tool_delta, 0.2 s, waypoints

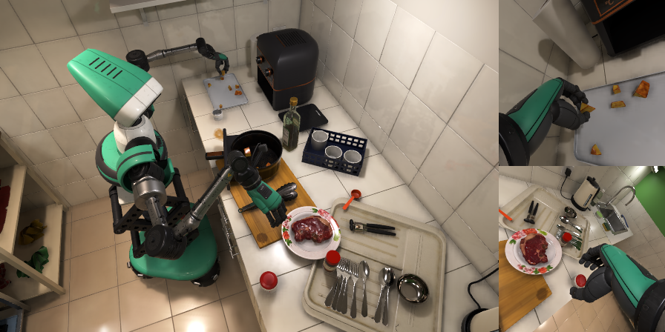R 36 861 514, -1 100 0, 81 0 -58, 54, tips 15 12 124, 21 81 126, 4 81 126, -12 82 122, -27 84 109. L -191 1034 1553, -1 100 -1, -74 -1 -67, 11, tips 15 -33 124, 24 -62 125, 6 -55 125, -10 -40 61, -21 -40 55. Base. Camera 1123, -3 77 63, 100 4 0

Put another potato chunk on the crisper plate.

R500500500t500500500i500500500r500500500l500500500 L500500499500500500489t500493498i499505499m500503499r500500497l500500499 B500500500
